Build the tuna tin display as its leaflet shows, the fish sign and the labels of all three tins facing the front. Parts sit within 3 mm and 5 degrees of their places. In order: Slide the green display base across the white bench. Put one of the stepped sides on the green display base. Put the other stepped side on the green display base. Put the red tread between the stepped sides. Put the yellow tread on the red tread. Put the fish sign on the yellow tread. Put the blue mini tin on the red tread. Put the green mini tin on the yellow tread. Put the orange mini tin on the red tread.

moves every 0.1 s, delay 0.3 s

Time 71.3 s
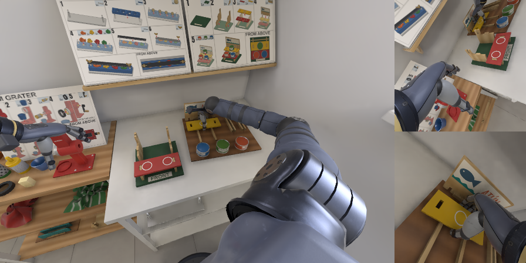C544 R510640406500600500478500598065t516508625i521588625m504588626r487588622l473586609e579585332 L400596321500600500460500408096t515512623i521394624m504394625r487393622l472396602e383566224 E455544

R497462483t499512499r501498500
R496453476
R491450471t499511500i500494500
R482455467499499500500t500510500i500495500m500497500
R470468463499498500500t500509500i500496500r500499500
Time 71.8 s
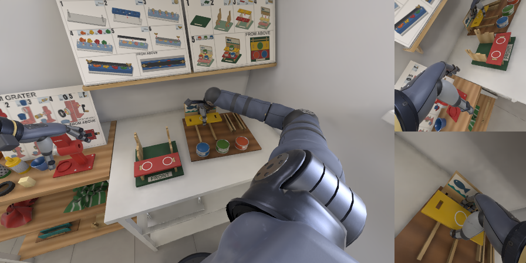C544 R509626401500600500478500598066t515507624i521587625m504588625r487588622l473584609e583577333 L400596321500600500460500408096t515512623i521394624m504394625r487393622l472396602e383566224 E455544

R459482461t500509500
R451492459
R446497458500498500500i500495500
R444499457t500510500
R445499457499498500500
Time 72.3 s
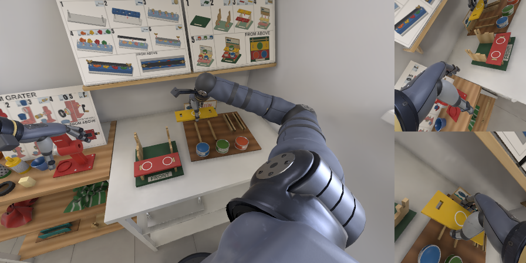C544 R497606384500600500477500597066t515506624i521587625m504588626r488588622l473584609e578577336 L400596322500600500460500408096t515512623i521394624m504394625r487393622l472396602e383566224 E455544

R449502460499498500500
R455507465e450513501
R463515470500499500500
R471524475500499500500
R480527482
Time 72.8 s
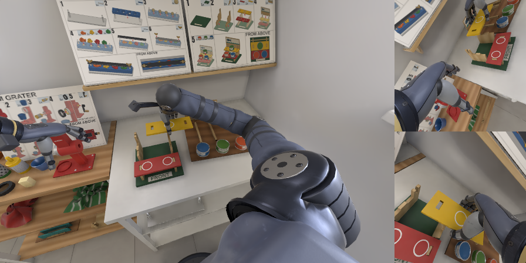C544 R468606362500600500474500597066t515506624i521587625m504588626r488588622l473584609e549591341 L400596321500600500460500408096t515512623i521394624m504394625r487393622l472396602e383566224 E455544

R489522489500499500500
R496513495
R499505498
hold
hold
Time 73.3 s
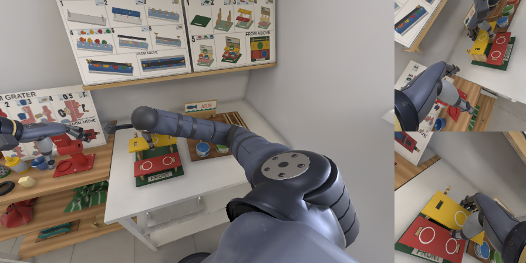C544 R454616350501600500473500596066t515506624i521587625m504588626r488588622l473584609e535598338 L400595321500600500460500408096t515512623i521394624m504394625r487393622l472396602e383566224 E455544

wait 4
R499503503
R498507507
R498509508
R498508508501500499500
hold
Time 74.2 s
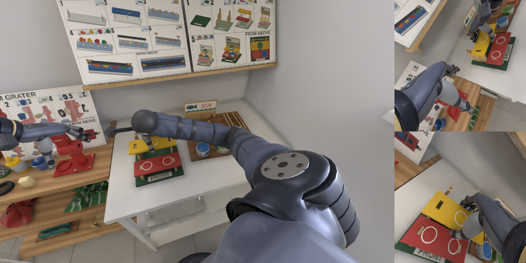C544 R454618350500600500472500596066t515506624i521587625m504588626r488588622l473584609e536599338 L400595321500600500460500408096t515512623i521394624m504394625r487393622l472396602e383566224 E455544

R499501501
hold
hold
hold
hold
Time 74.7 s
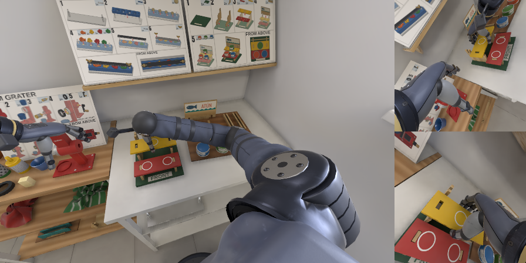C544 R453621354501600501472500596066t515506624i521587625m504588626r488588622l473584609e536599338 L400595321500600500460500408096t515512623i521394624m504394625r487393622l472396602e383566224 E455544

hold
hold
Rt501509500m501497499r499499500
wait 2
R500500500
R500501500
R500503500499500500500
R500504500
R501504500
R501504500
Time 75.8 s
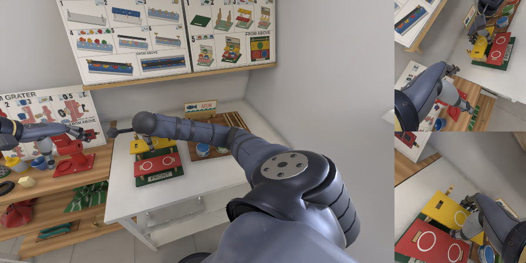C544 R453622354501600501472500596066t515506624i521587625m505588625r487588622l473584609e536599337 L400595321500600500460500408096t515512623i521394624m504394625r487393622l472396602e383566224 E455544

R500504500
R500503500
R500502499
hold
hold
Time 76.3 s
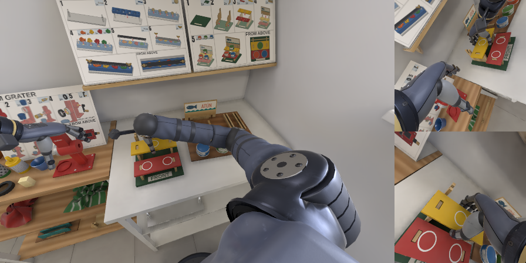C544 R453624354501600500472501596066t515506624i521587625m505588625r487588622l473584609e537600337 L400595321500600500460500408096t515512623i521394624m504394625r487393622l472396602e383566224 E455544

hold
hold
Rt499510500i499495500r501498500
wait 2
Rt500505500i500497500m500498500r500499500
Rt501500500i501500500m500499500r499500500
R500500500t500498500i500501500m500501500r499502500l500502500
Rt500497500i500503500m500503500r500503500l500503500
Rt500496500i500504500m500504500r500504500
Rt500494500i500506500m500506500r500506500l500506499
Rr500505500l500506498
Rr501503500l500506498
Rm499501500l500504498
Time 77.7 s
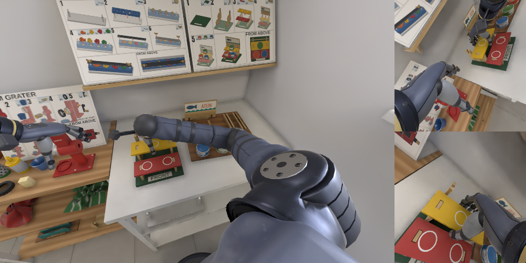C544 R453625354501600500472501596072t515504624i521591625m505591625r487591622l473587609e537600337 L400595321500600500460500408096t515512623i521394624m504394625r487393622l472396602e383566224 E455544

hold
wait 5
R500499500
R500496500
R500490500
R500485500
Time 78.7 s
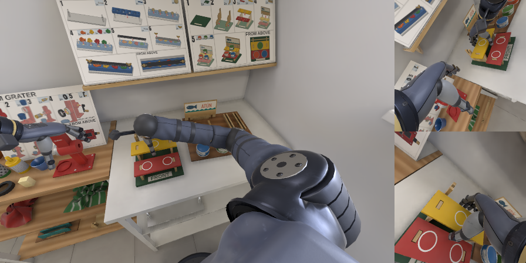C544 R453624354501600500472501596082t515498624i521595625m504595625r488595622l473593608e537600337 L400595321500600500460500408096t515512623i521394624m504394625r487393622l472396602e383566224 E455544

R500484500
R500488499
R500493499
R500498500
hold
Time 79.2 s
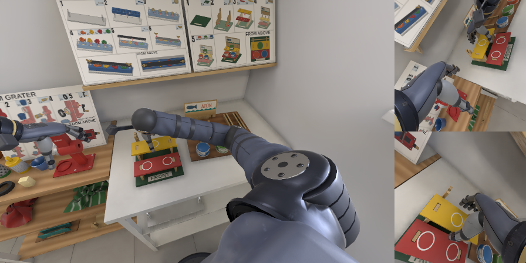C544 R453619354501600500472500596082t515499624i521595625m504595625r488595622l473593608e535599338 L400595321500600500460500408096t515512623i521394624m504394625r487393622l472396602e383566224 E455544

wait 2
R502494502t500504500i500495500m500495500r500496500l499495501
R505487506501500501500t500512500i500487500m500487500r500488500l499487501e504491505
R510477512502501501500r500488500l499488501
R515473518502501501500t500511500i500488500m500488500r500488500
R520478525502501501500t500510500i500488500m500488500r500488500l500492499
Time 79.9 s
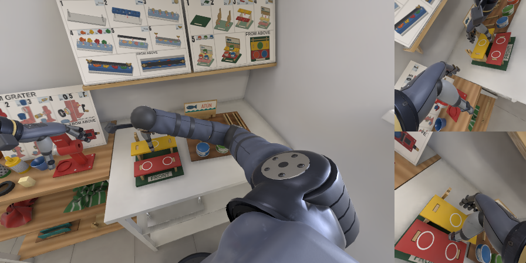C544 R453617354501600500472501596080t515499624i521594625m504594625r488595622l473591608e535598338 L400595321500600500460500408096t515512623i521394624m504394625r487393622l472396602e383566224 E455544

R526488532503501501500t500510500i500488500m500488500r500488500l500491500
R534496541504501501500t500510500i500489500m500489500r500489500l500496500
R540499549504502501500t500510500i500495500m500495500r500495500l500497500
R543500554505502501500t500501500i500499500m500499500r500496500l500498500e548482498
R544500555505502502500t500509498i500494499m500497499
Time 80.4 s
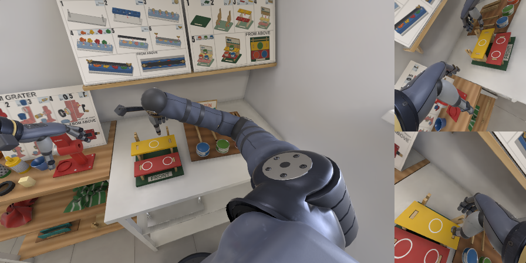C544 R462607365499600504474496596043t515516625i521574625m504574625r488575622l472573609e543591342 L400595322500600500460500408096t515512623i521394624m504394625r487393622l472396602e383566224 E455544

R545500556506502502500t500501500i500499500m500499500
R544500555506502502500t500511498i500495499m500497500
R542500552505502501500t500499501i500502501m500500501
R539500547505502501500
R533500540504502501500
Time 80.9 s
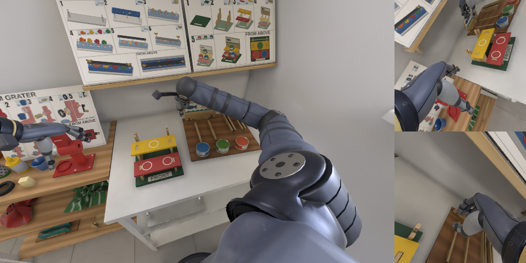C544 R484606393497599512477487596025t515527624i521565625m504567625r488568622l472570609e566583340 L400595321500600500460500408096t515512623i521394624m504394625r487393622l472396602e383566224 E455544

R526500533504502501500i500501500
R519500524503501501500
R513501516502501501500
R507500508
hold
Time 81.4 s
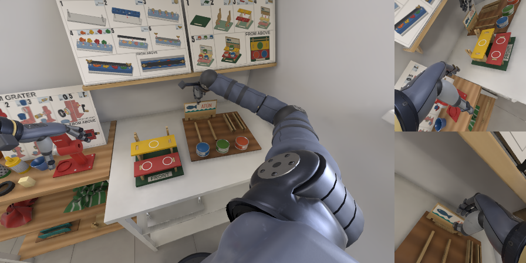C544 R504606417496598520480480596026t515526625i521567626m504567626r488568622l472570609e576577337 L400595321500600500460500408096t515512623i521394624m504394625r487393622l472396602e383566224 E455544

hold
hold
hold
hold
hold
R499505501t500504499i500498499m500499499r500497500l500497500
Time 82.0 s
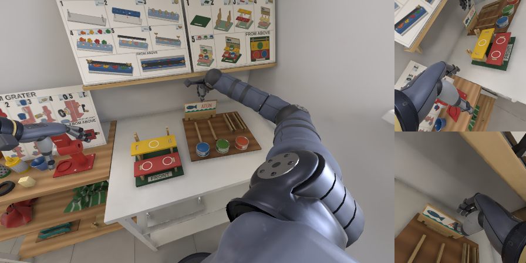C544 R507607421495597522481478596026t515526625i521567626m504567626r488568622l472570609e577576337 L400595321500600500460500408096t515512623i521394624m504394625r487393622l472396602e383566224 E455544

R499510502t500511498i500494499m500497499
R499516503t500505499i500497500m500499500
R499518504t501511497i500494499m500497499e498503500
R499519504t500496501i500501500m500499500
R499517504501500500500
R499516503t499493502i500503501m500500501
R499512502
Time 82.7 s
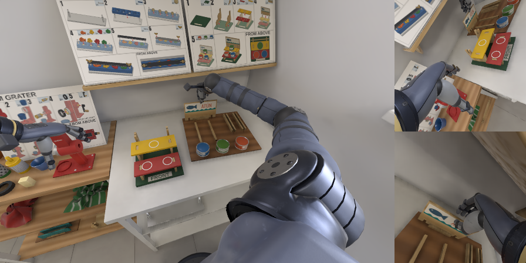C544 R507613423495598522481478596015t516534623i521563625m504565625r488565622l472567609e576578337 L400595321500600500460500408096t515512623i521394624m504394625r487393622l472396602e383566224 E455544

R500506501
hold
hold
hold
hold
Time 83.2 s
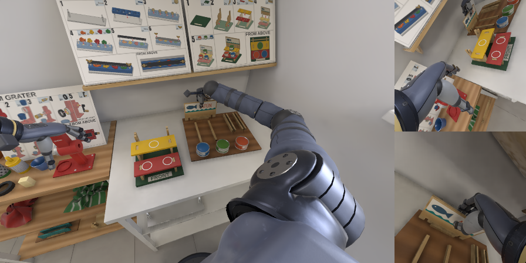C544 R506620424495597522481477596020t515530624i521564625m504564625r488565622l472567609e575581337 L400595321500600500460500408096t515512623i521394624m504394625r487393622l472396602e383566224 E455544

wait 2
Rt501510500i500495500m500494501r500494500
hold
Ri500495500m500493500r500494500
Rt500503500i500495500
Ri500495500m500497499
Rt499502499m500496498r500498499
Rt499504499i500496500m500495498
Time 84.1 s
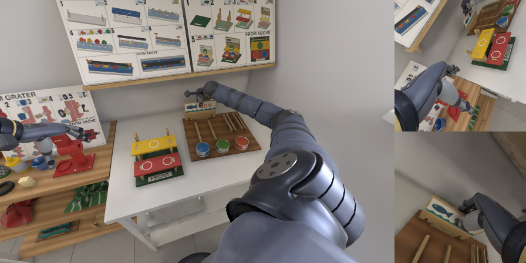C544 R506620424495597522481477596006t516538625i521560626m504558626r488559622l472567609e575581337 L400595321500600500460500408096t515512623i521394624m504394625r487393622l472396602e383566224 E455544

Rt499507498i500495499m501495498r500499500
Rt499509497i500494498m501495497
Rt499511496
Rt499512496i499497499
hold
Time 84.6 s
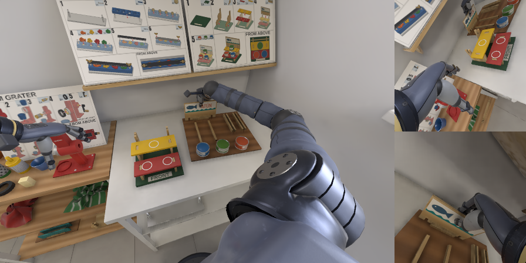C544 R506620424495597522481477596003t515538625i521555626m504555625r488557622l472567609e575581337 L400595321500600500460500408096t515512623i521394624m504394625r487393622l472396602e383566224 E455544

R500498500
R500493500
R500486500
R498482498
R495482494
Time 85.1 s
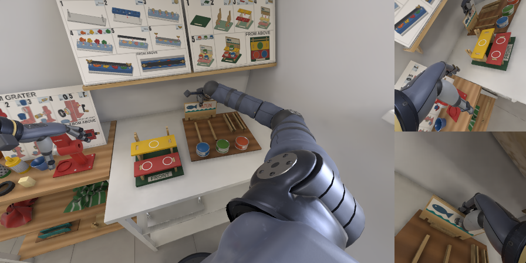C544 R506619424495597522481477596002t515539624i521556626m504556625r487557622l472567609e575581337 L400595321500600500460500408096t515512623i521394624m504394625r487393622l472396602e383566224 E455544

R489485488500499499500
R483487481
R477487476500499500500
R473485471500499500500
R466480464500498500500
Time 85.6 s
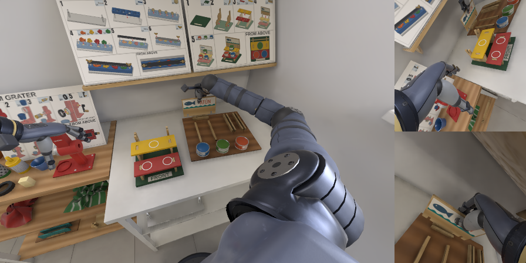C544 R503611421496597522480477595002t515539624i521556626m504556625r488557622l472567609e574579337 L400595321500600500460500408096t515512623i521394624m504394625r487393622l472396602e383566224 E455544

R459475457
R455473453499498500500
R454473451499498500500e463506511
R454473451499498500500e458504511
R455472452500498500500
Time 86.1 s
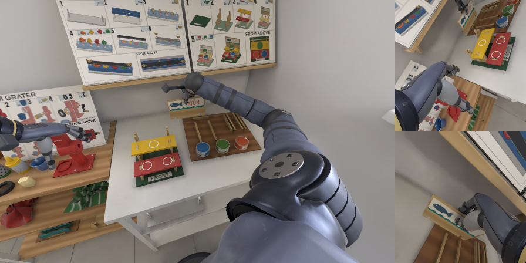C544 R485601402495597523478477595002t515539624i521556626m504556625r488557622l472567609e568582340 L400595321500600500460500408096t515512623i521394624m504394625r487393622l472396602e383566224 E455544

R457474455500498500500
R461477458499498500500
R467485464499498500500
R473493470500498500500
R480500479
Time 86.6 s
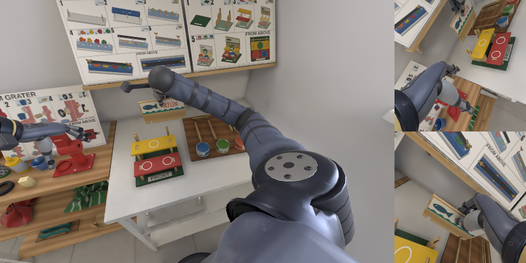C544 R462587378494597522475477594002t515539624i521556626m504556625r488557622l472567609e545584345 L400595321500600500460500408096t515512623i521394624m504394625r487393622l472396602e383566224 E455544

R487504486
R493504493
hold
hold
hold
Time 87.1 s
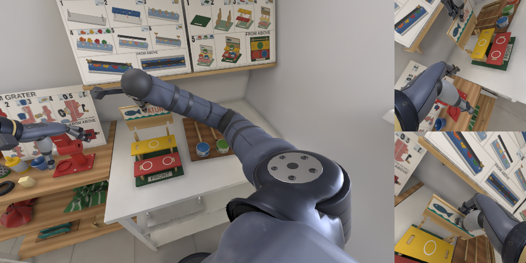C544 R450585366494597522473477594002t515539624i521556626m504556625r488557622l472567609e529585344 L400595321500600500460500408096t515512623i521394624m504394625r487393622l472396602e383566224 E455544

hold
hold
hold
R501503500498498500500
R501506500496496501500
R501507500496495502500e512502500
